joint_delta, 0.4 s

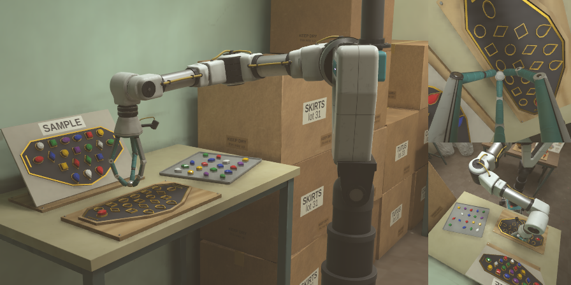R joints 83 36 -90 91 83 -86 -36, 639 -177 63, 0 0 -100, -1 100 0, 17, tips 0 -14 199, 13 8 199, -13 7 199. Torso joints 386. Base. Camera 156 1377 569, 14 -96 -23, -99 -15 0

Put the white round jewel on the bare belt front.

R499317501307498506498485t500506498i491495497m509495497 B500500500
